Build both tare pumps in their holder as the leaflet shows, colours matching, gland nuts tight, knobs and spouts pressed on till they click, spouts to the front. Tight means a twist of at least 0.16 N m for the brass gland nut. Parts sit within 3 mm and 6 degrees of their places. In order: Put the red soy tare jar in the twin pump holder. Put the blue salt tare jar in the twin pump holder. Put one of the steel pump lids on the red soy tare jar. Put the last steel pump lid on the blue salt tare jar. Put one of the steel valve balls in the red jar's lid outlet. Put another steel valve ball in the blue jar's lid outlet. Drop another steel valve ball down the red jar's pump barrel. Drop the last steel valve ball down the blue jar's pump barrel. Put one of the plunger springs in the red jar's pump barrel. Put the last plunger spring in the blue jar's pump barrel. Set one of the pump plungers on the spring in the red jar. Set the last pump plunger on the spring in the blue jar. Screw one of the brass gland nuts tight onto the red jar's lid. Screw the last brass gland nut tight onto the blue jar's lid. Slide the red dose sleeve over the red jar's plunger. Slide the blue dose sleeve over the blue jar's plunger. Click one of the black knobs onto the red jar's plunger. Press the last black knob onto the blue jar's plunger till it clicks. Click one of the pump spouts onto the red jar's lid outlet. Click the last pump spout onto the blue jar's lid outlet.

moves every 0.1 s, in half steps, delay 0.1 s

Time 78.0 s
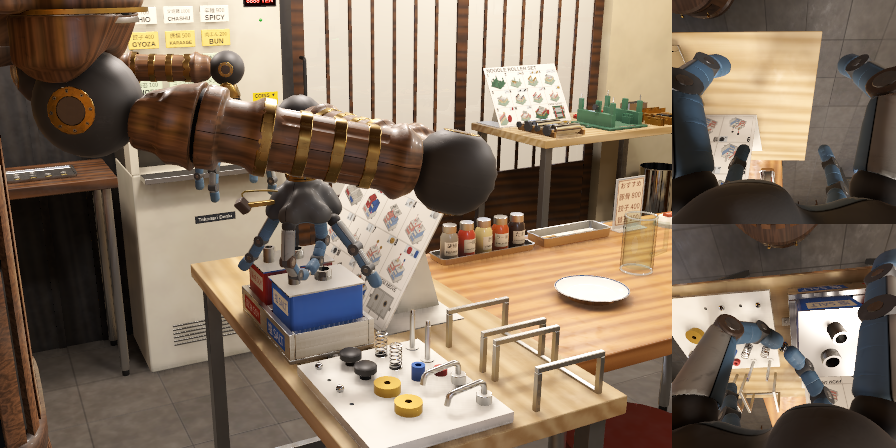C517 R482620577501600499543501590009t500485663i632500669m500514663r368500668e534553489 L435611704501600499407501536176t500598679i597500679m500402679r402500679e331536689

R468490577e487500584
R476500557504500502500e487504559
R487502531
hold
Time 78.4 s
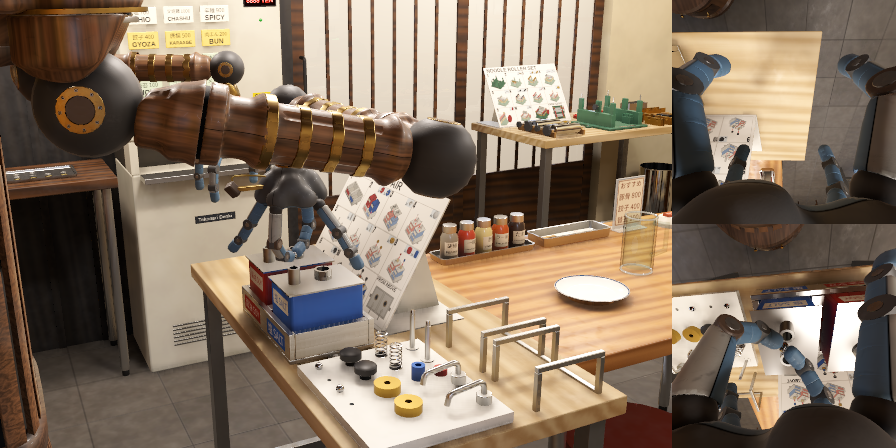C517 R476619591500600499543501590009t500485663i632500669m500514663r368500668e531553503 L435611704501600499407501536176t500598679i597500679m500402679r402500679e331536689

hold
hold
R501510497
R501520497
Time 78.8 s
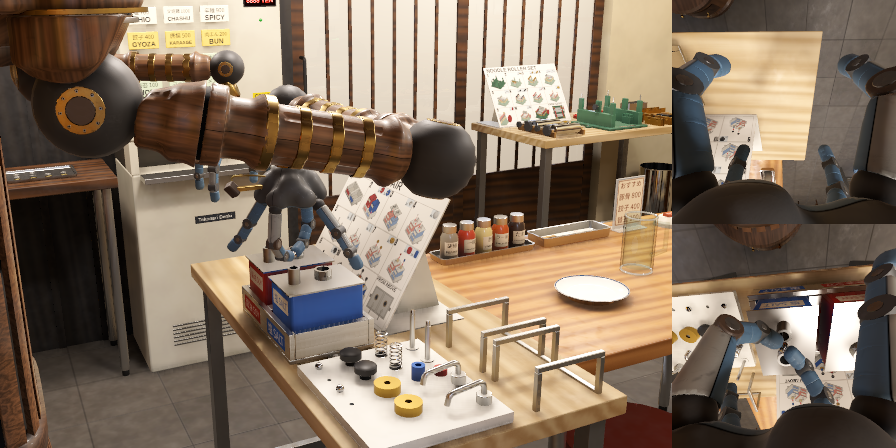C517 R477620591500600500543500590009t500485663i632500669m500514663r368500668e531554502 L435611704501600499407501536176t500598679i597500679m500402679r402500679e331536689

R501522497
R499516496500500500500i505500497m500497498
R499508496t500501499i502500499m500499499
Rt500499500i499500500m500501500
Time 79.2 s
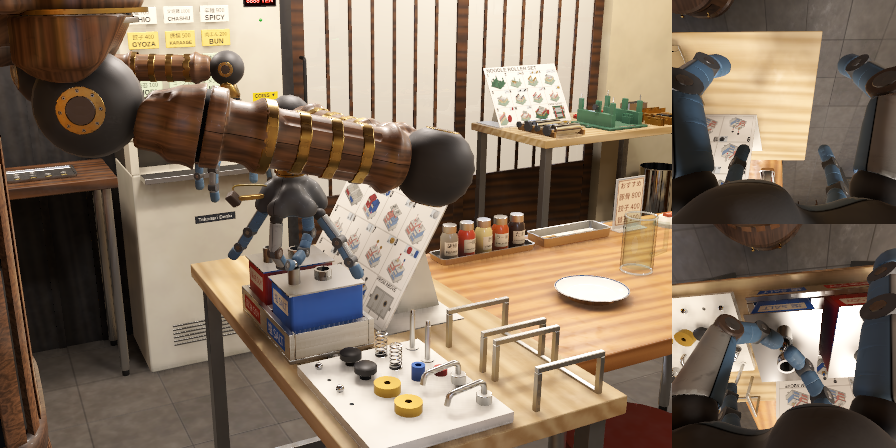C517 R477623591500600500543500590009t500485663i635500667m500514663r368500668e531556501 L435611704501600499407501536176t500598679i597500679m500402679r402500679e331536689

Rt500498500m500501500
Rt500498500i497500502m500502500
Rt500497500i498500502m500503500r499500499
Ri505500496m500504500r493500495
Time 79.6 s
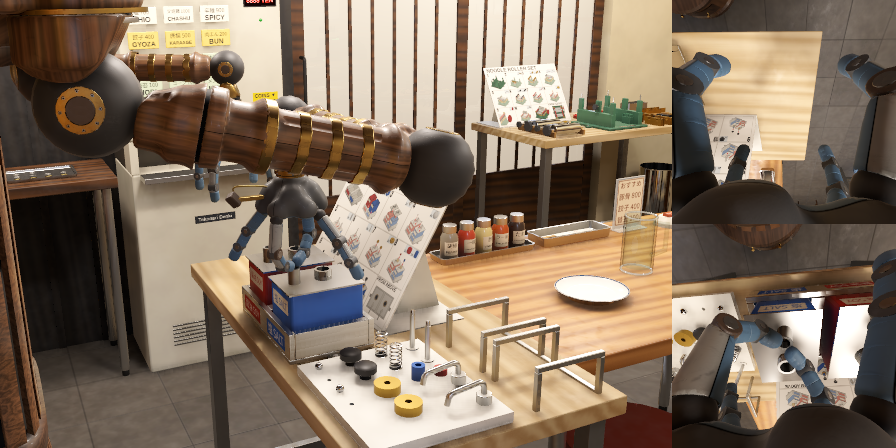C517 R477623591500600500543500590014t500482663i632500669m500516663r368500668e531556501 L435611704501600499407501536176t500598679i597500679m500402679r402500679e331536689

Ri511500492r490500492
Ri511500491r490500492
Rr493500494
Ri508500493r495500496
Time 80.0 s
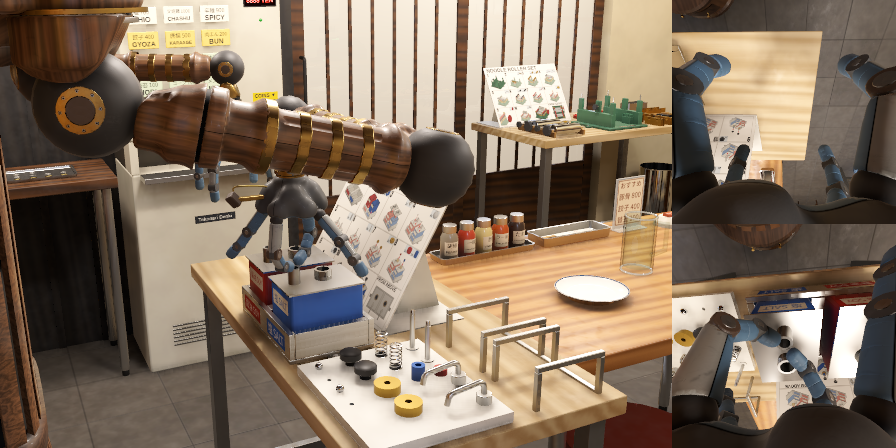C517 R477623591500600500543500590018t500481663i640500663m500519663r357500660e531556501 L435611704501600499407501536176t500598679i597500679m500402679r402500679e331536689

Ri505500496
Ri505500496
Ri503500497
hold
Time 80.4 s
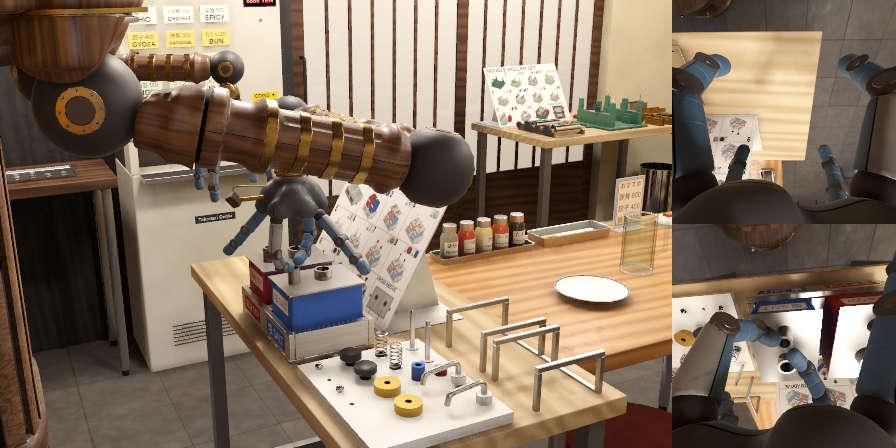C517 R477623591500600500543500590018t500481663i645500659m500519663r354500658e531556501 L435611704501600499407501536176t500598679i597500679m500402679r402500679e331536689

R498496497t500498500i502500498m500502500
R500474490500498500500
R507456478499496498500i504500496m500502500
R518470449501492497500e512478458
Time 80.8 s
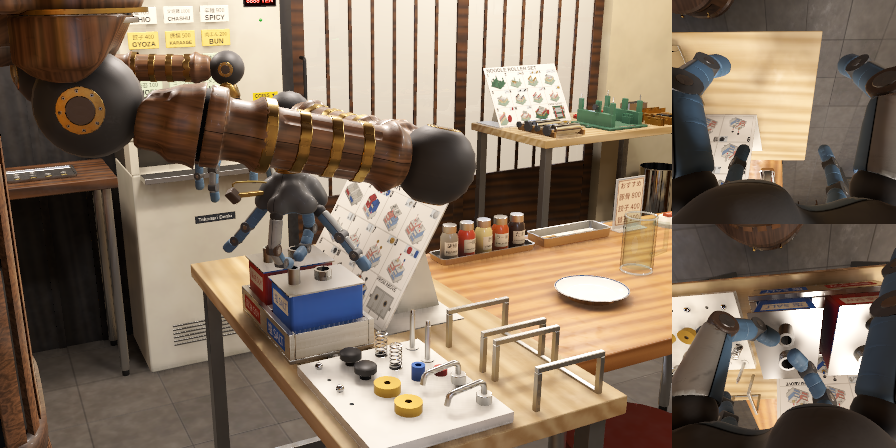C517 R478618589500600500541500591022t500479663i644500660m500521663r354500658e531554500 L435611704501600499407501536176t500598679i597500679m500402679r402500679e331536689

R527500419501490497500e515490422
R533524405498490497500e512504407
R533540405498490497500i504500496e505512405
R532550408498488497500e500514403
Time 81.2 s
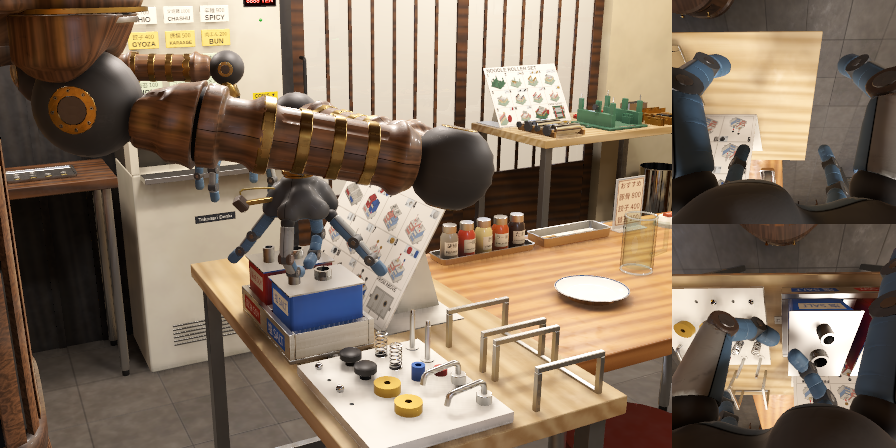C517 R485623570503600500534499594023t500479663i643500660m500521663r354500658e534554480 L435611703501600499407501536176t500598679i597500679m500402679r402500679e331536689

R531554411498488497500e495512404
R530556412498490497500e491512405
R530558412498490497500e487510405
R530560412498488497500e482506409
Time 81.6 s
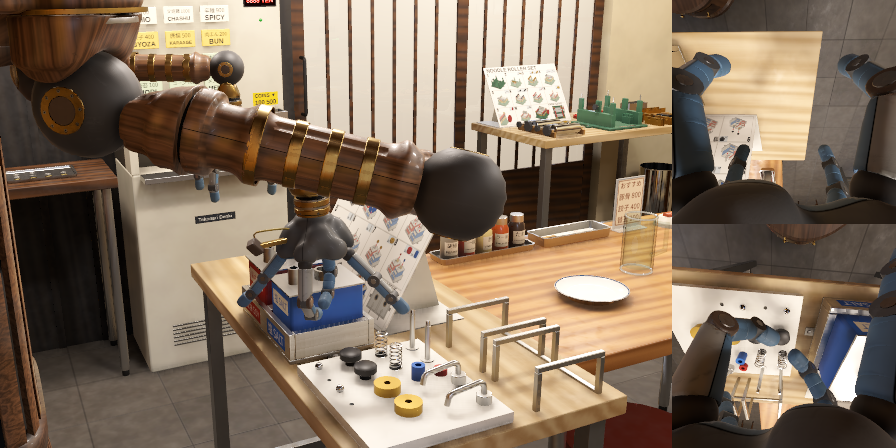C517 R492635551505600499526499597023t500479663i643500660m500521663r354500658e532556458 L435611704501600499407502536176t500598679i597500679m500402679r402500679e331536689

R528558416498488497500e480500414
R525552430498492497500
R519540446499494498500
R509520470499496498500
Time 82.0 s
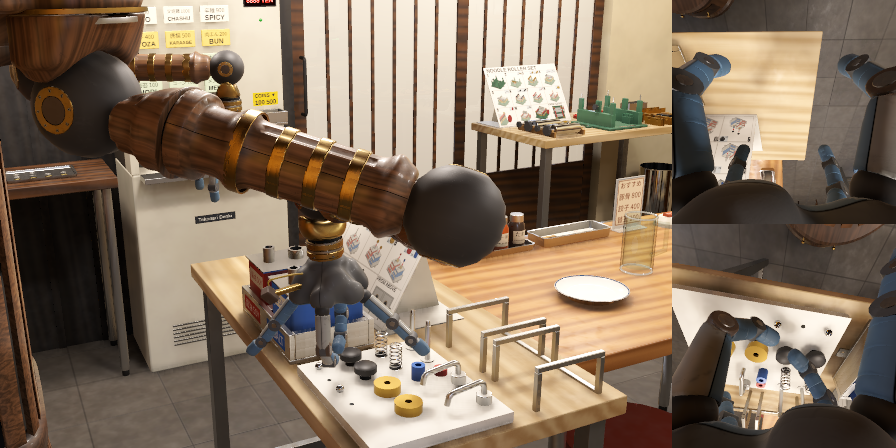C517 R497647536507600499518500598023t500479663i643500660m500521663r354500658e528557441 L435611704501600499407501536176t500598679i597500679m500402679r402500679e331536689

R502504489
hold
hold
R501520497
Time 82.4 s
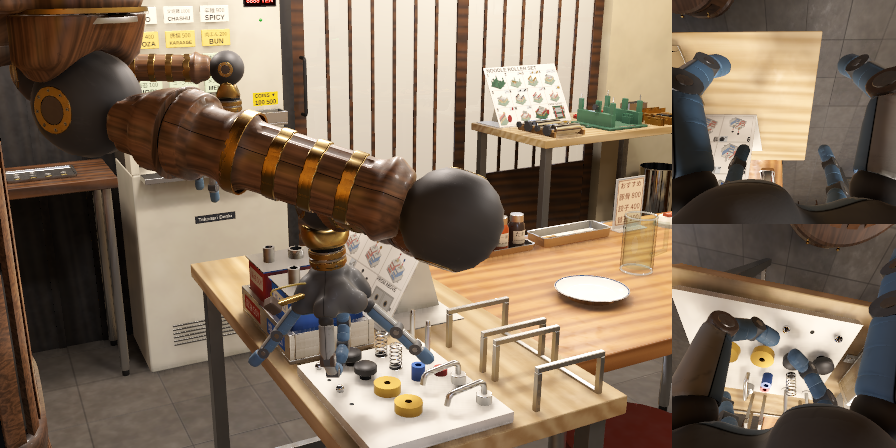C517 R498648535508600498518500598023t500479663i643500660m500521663r354500658e528557440 L435611704501600499407501536176t500598679i597500679m500402679r402500679e331536689

R501540497
R499544498
R499538498
R499530498
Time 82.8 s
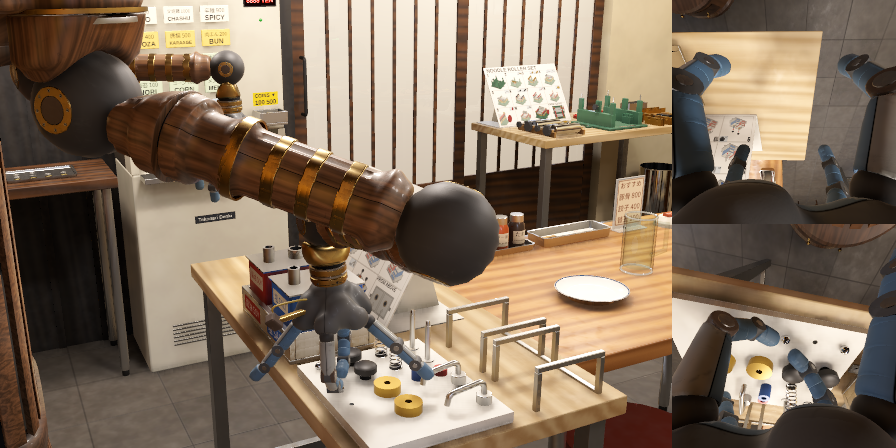C517 R498657535508600498518501598023t500479663i643500660m500521663r354500658e526562441 L435611704501600499407501536176t500598679i597500679m500402679r402500679e331536689

R498520497
R498510497
hold
Rt500499500m500501500
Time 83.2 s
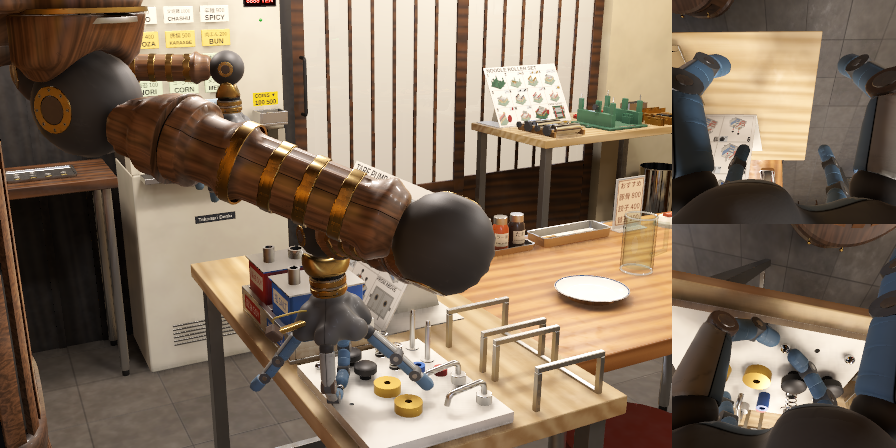C517 R498659535508600498518500598022t500479662i643500660m500521662r354500658e526564441 L435611704501600499407501536176t500598679i597500679m500402679r402500679e331536689

hold
Rt500502500i503500497m500498500
Rt500504501m500496501
hold
Rt500504501m500496501
Rt500505500m500501500
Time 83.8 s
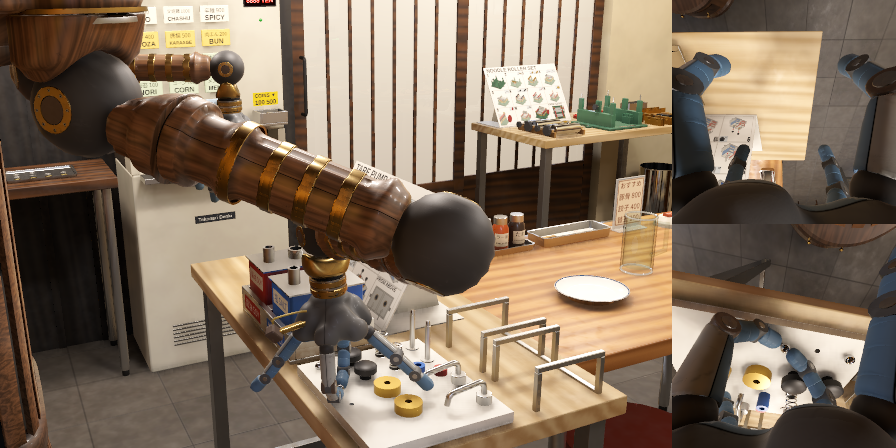C517 R498659535508600498518500598014t500483663i642500661m500517663r354500658e526564441 L435611704501600499407501536176t500598679i597500679m500402679r402500679e331536689

R499500498t500505500
Rt500500499i503500497m500498499
Rt500499499i501500499m500495498r504500503
Ri499500501r506500505
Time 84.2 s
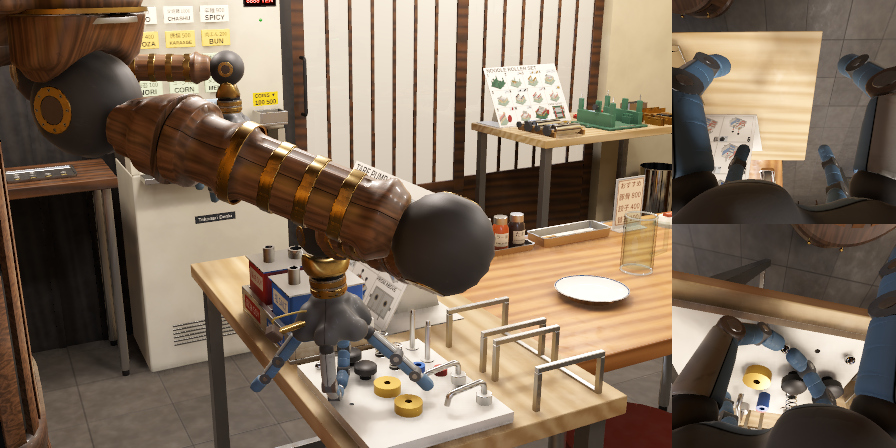C517 R498659535508600498518500598011t500486662i642500661m500517662r354500658e526564441 L435611704501600499407501536176t500598679i597500679m500402679r402500679e331536689

Ri498500501r508500506
Ri498500501m500498499r508500506
R501500497r508500506
Ri494500504
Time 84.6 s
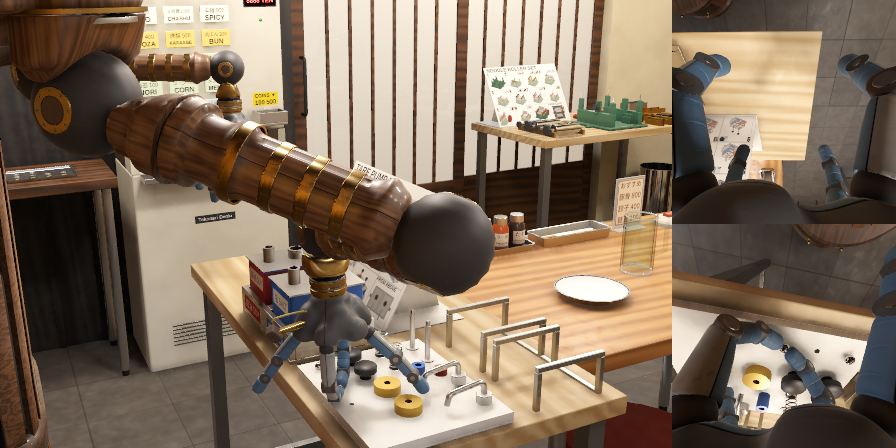C517 R498659535508600498518500598010t500485662i638500664m500515662r364500665e526564441 L435611704501600499407501536176t500598679i597500679m500402679r402500679e331536689

hold
hold
R499486498i497500502r501500501
R499472498
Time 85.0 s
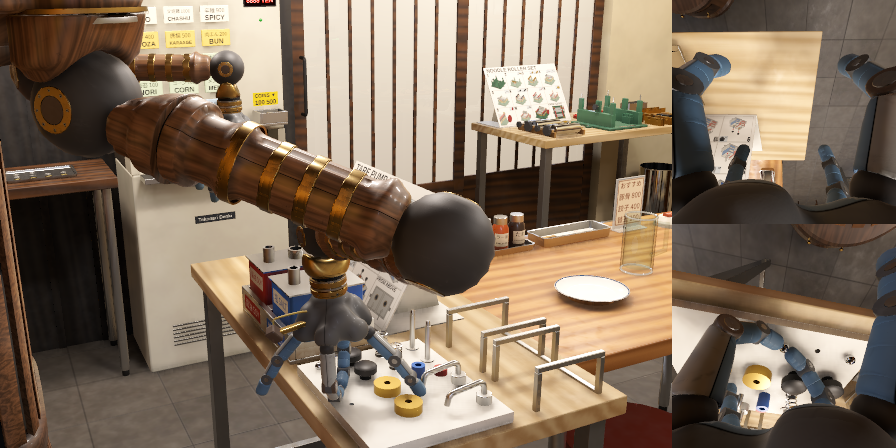C517 R498659535508600498518500598010t500485662i633500667m500515662r368500668e526563441 L435611704501600499407501536176t500598679i597500679m500402679r402500679e331536689

R499456498
R497444499
R496426512
R493412529501500502500e521458531
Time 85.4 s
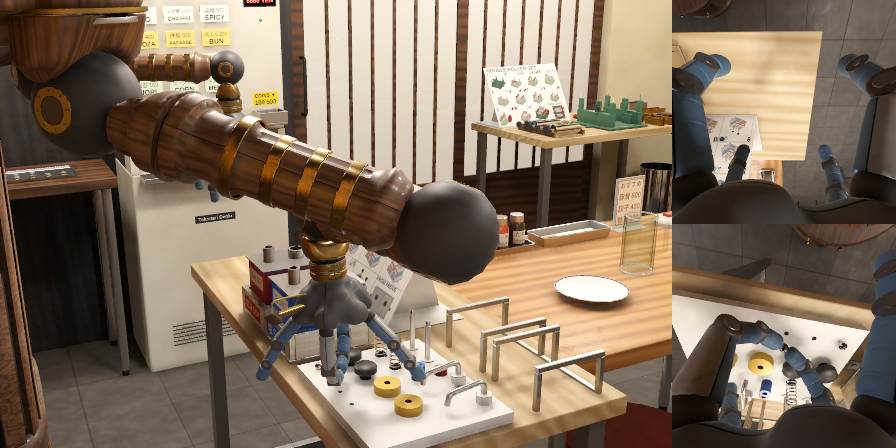C517 R498649535508600498518500598010t500485662i632500668m500515662r368500669e528558441 L435611704501600499407501536176t500598679i597500679m500402679r402500679e331536689

R487416552
R484426569499500503500
R480438581
R479446587499500503500e522482601
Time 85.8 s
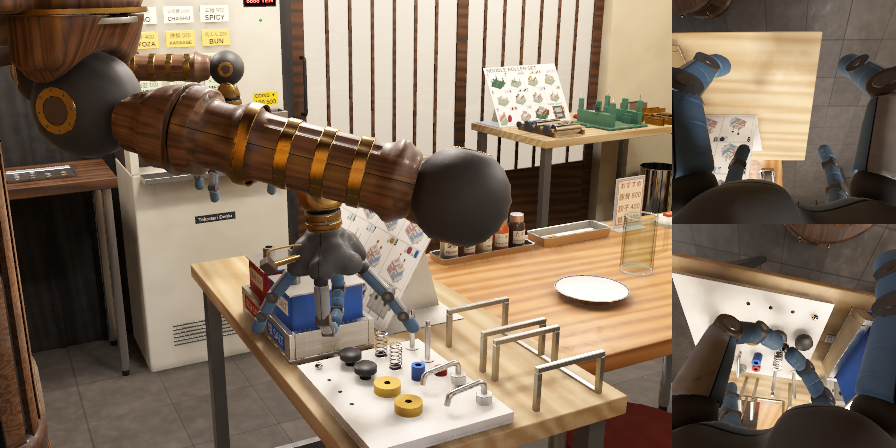C517 R495631548506600499518500598010t500485662i632500668m500515662r368500669e533552457 L435611704501600499407501536176t500598679i597500679m500402679r402500679e331536689

R478454589
R477460591501500502500
R476466593502500503500
R476472596e497492603
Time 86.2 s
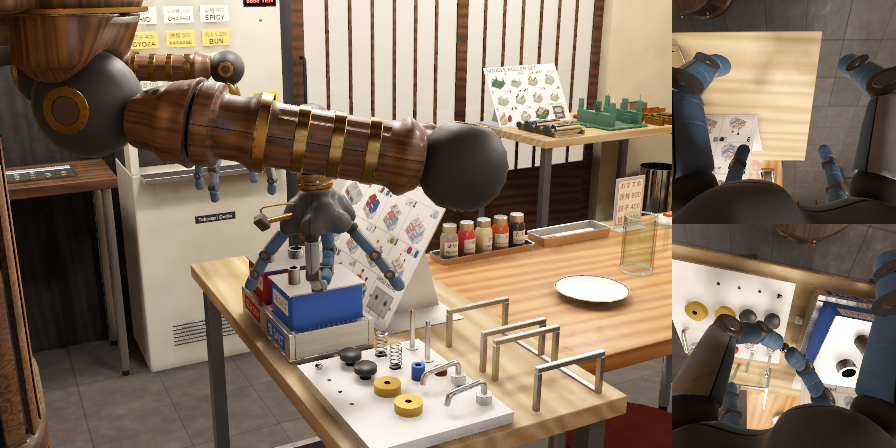C517 R490621568505600498518501598010t500485662i632500668m500515662r368500669e535549480 L435611704501600499407501536176t500598679i597500679m500402679r402500679e331536689

R476478596e493488604
R477482598501500502500e488490600
R477488598502500503500e482498594
R477492598e476502593
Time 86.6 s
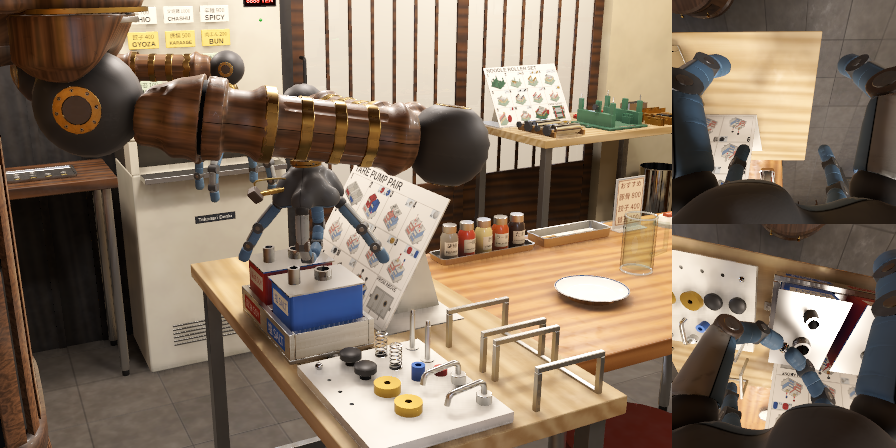C517 R485617590503600498519501598010t500485662i632500668m500515662r368500669e532547502 L435611704501600499407501536176t500598679i597500679m500402679r402500679e331536689

R477498598e472504591
R474506597504498502500e467504590
R474512597e463508585
R477516595e460508583
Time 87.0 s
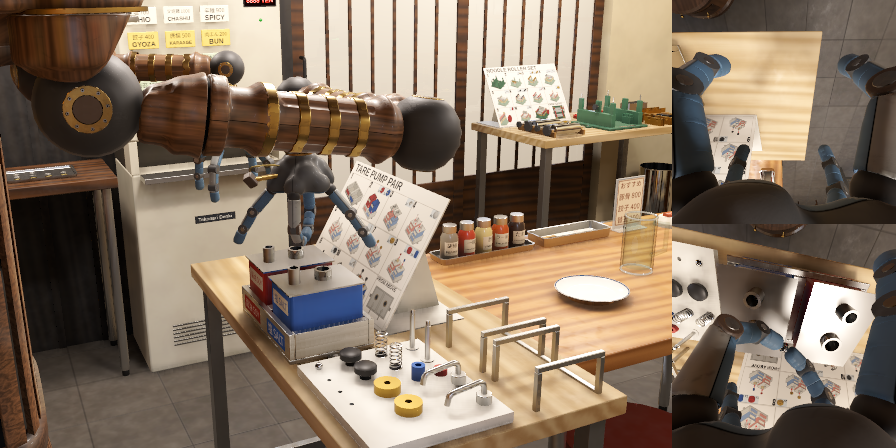C517 R480617613501600498518501598010t500485662i632500668m500515662r368500669e525547523 L435611704501600499407501536176t500598679i597500679m500402679r402500679e331536689

R481518578503500501500e464506568
R486516558
R493510529
R499502506
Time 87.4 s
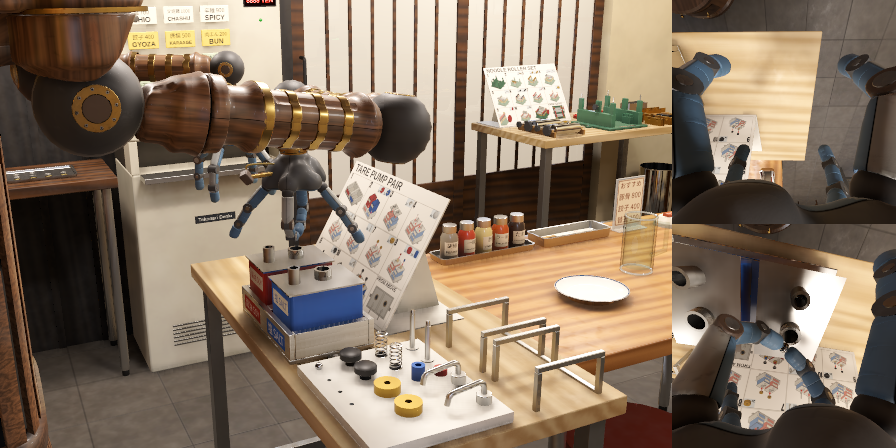C517 R476621629500600498518502598010t500485662i632500668m500515662r368500669e518549535 L435611704501600499407501536176t500598679i597500679m500402679r402500679e331536689

hold
R501498494503500501500
R499502498
R499510498
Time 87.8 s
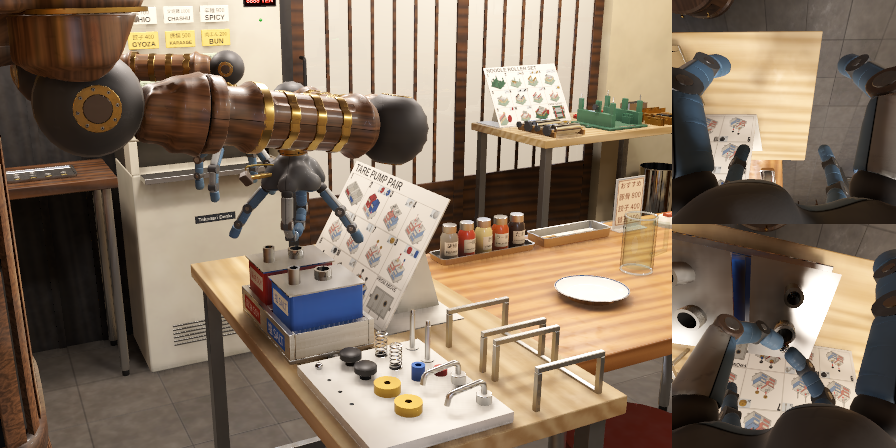C517 R476621629500600500518500598010t500485662i632500668m500515662r368500669e519549534 L435611704501600499407501536176t500598679i597500679m500402679r402500679e331536689

R499520498
R499522496
R499518496m500499500
R499510496
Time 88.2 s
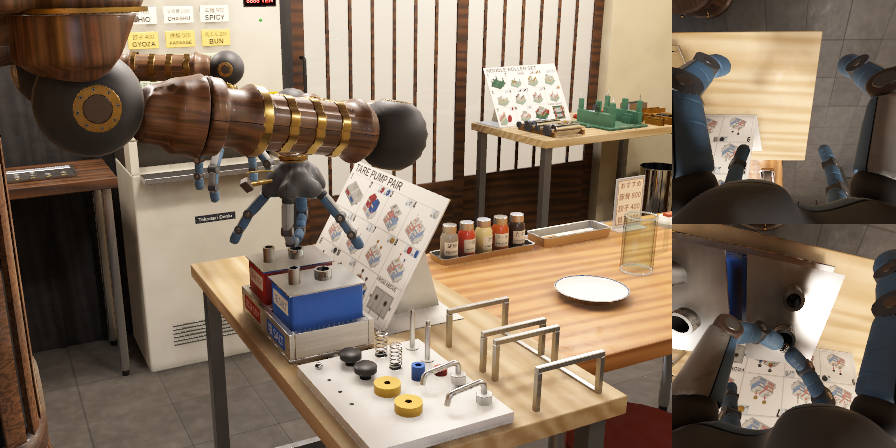C517 R476626629500600500518500598010t500485662i632500668m500515662r368500669e518552533 L435611704501600499407501536176t500598679i597500679m500402679r402500679e331536689

Rt500499500m500501500
R499498498t500498500
Rt500497500m500502499
Ri502500499m500502500r498500499
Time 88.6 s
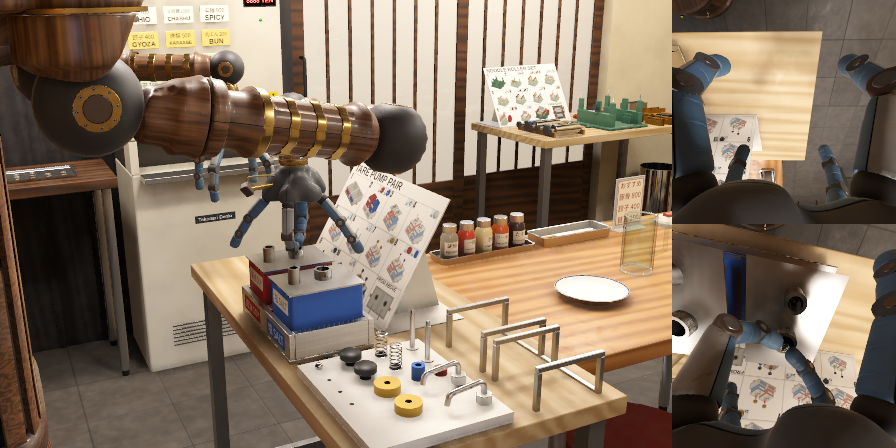C517 R476627629500600500518500598013t500484662i632500668m500516662r368500669e518552533 L435611704501600499407501536176t500598679i597500679m500402679r402500679e331536689

Rt500498500i508500495r492500494
Ri510500493m500502501r490500492
Rt500499501i509500493
Ri505500495r493500494
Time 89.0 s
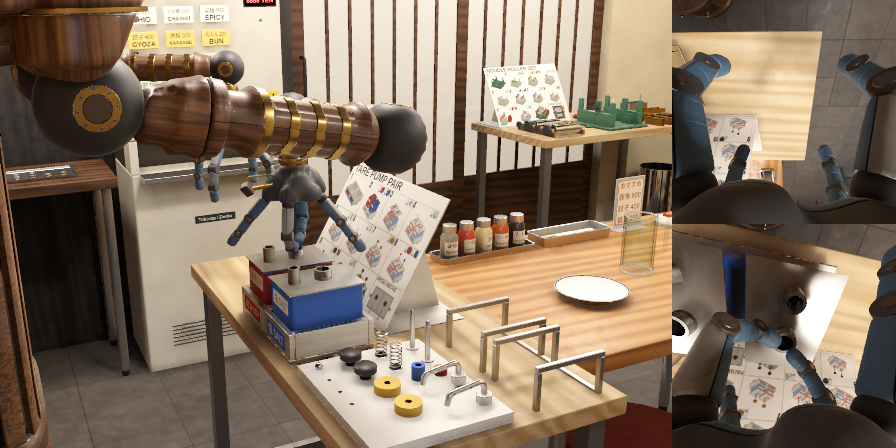C517 R476627629500600500518500598017t500481662i641500662m500518662r360500663e518552533 L435611704501600499407501536176t500598679i597500679m500402679r402500679e331536689

Ri504500496
Ri504500496r497500497
Ri505500496
R499494496t500497500m500503500r499500499
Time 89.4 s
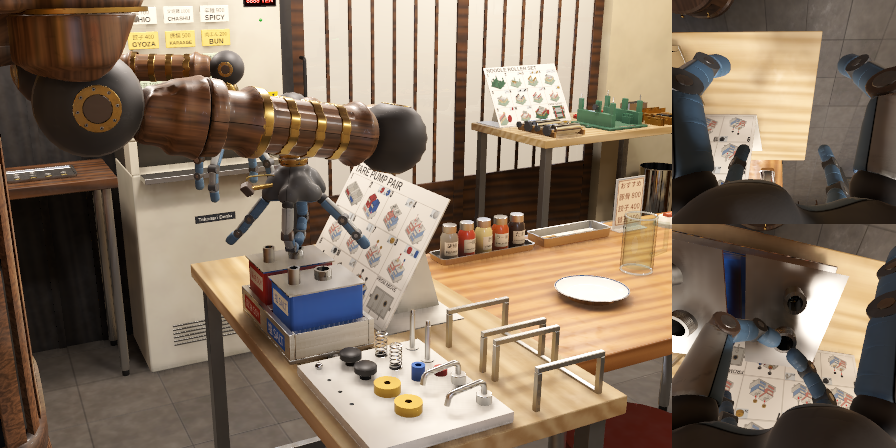C517 R476627629500600500518500598018t500481663i642500661m500519663r355500658e518552533 L435611704501600499407501536176t500598679i597500679m500402679r402500679e331536689

R500472486i504500496
R503448469e514474485
R510448440501500497500i501500499e527470462
R513460412e537480436
